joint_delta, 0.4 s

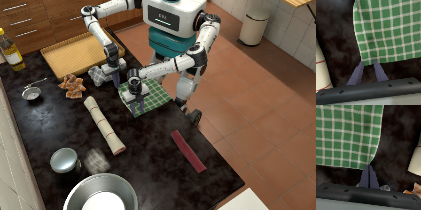R joints 87 29 -96 97 -94 83 1, 457 -108 784, -1 0 -100, 92 -40 0, 2. L joints 97 18 -113 72 103 -73 -63, 546 113 783, -1 1 -100, -92 40 1, 38. Torso joints 275. Base. Camera 1216 708 1897, -53 -37 -77, -57 82 0

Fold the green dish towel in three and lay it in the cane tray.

R500500500500500500500498 L489495500489495507497496 B500500500
